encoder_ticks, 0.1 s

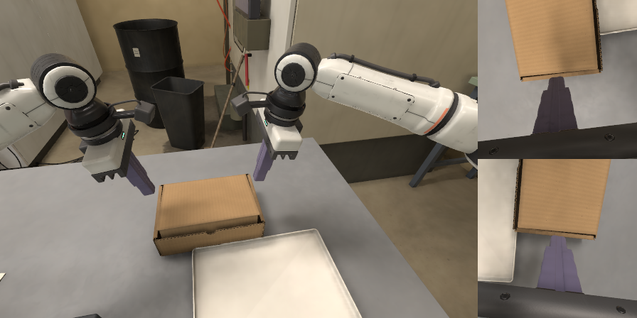R joints 86 35 -77 92 86 -89 -34, 526 -130 162, 12 15 -98, 99 -1 12, 0. L joints 78 32 -66 93 79 -96 -34, 525 123 164, 13 -16 -98, -99 -1 -13, 0. Torso joints 355. Base. Head -10 40. Camera 154 -15 534, 76 -13 -64, -17 -98 0
3021,2447,1170,3096,3023,1032,1661,0,2932,2416,1300,3102,2943,955,1666,0,355,0,0,2048,1934,2502

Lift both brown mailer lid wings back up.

2991,2483,1180,3125,3043,1049,1651,0,2899,2444,1310,3126,2964,968,1665,0,355,0,0,2048,1935,2501
